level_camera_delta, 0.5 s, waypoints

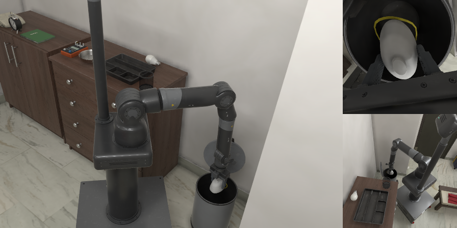R 351 1391 1265, 4 100 2, 69 -1 -72, 66. Camera 1780, 3 58 81, 100 -6 0

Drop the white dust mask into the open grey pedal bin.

R503523504500500499498
